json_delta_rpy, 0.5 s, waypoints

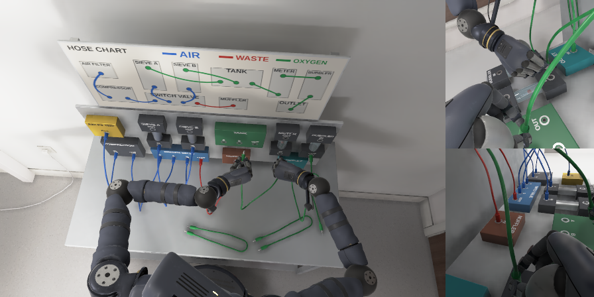R 628 -214 216, 76 13 -63, -18 98 0, 0, tips 15 38 123, 16 61 125, 7 45 63, -10 43 56, -22 42 50. L 567 -64 325, 94 6 -32, -6 100 0, 0, tips 15 -36 125, 16 -58 125, 7 -45 63, -10 -43 56, -22 -41 51. Base. Camera 95 -91 1442, 41 9 -91, 20 -98 -1

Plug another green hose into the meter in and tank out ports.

{"right": {"position": {"x": 5.1, "y": 0.8, "z": -0.2}, "rotation": {"roll": 0.0, "pitch": -0.1, "yaw": 0.0}, "thumb": {"thumb_x": 3.3, "thumb_y": 26.6, "thumb_z": -12.9}, "index": {"index_x": 6.0, "index_y": -29.0, "index_z": -14.0}, "middle": {"middle_x": 0.0, "middle_y": 0.1, "middle_z": 0.0}, "ring": {"ring_x": -0.1, "ring_y": 0.2, "ring_z": -0.1}, "little": {"little_x": 0.4, "little_y": 0.0, "little_z": -0.1}}, "left": {"position": {"x": -0.2, "y": -0.1, "z": 0.1}, "thumb": {"thumb_x": 3.8, "thumb_y": -29.0, "thumb_z": -13.0}, "index": {"index_x": 6.4, "index_y": 28.9, "index_z": -14.9}, "middle": {"middle_x": 0.0, "middle_y": -0.1, "middle_z": 0.0}, "ring": {"ring_x": -0.4, "ring_y": 0.5, "ring_z": -0.2}, "little": {"little_x": 0.8, "little_y": 0.9, "little_z": 0.6}}}
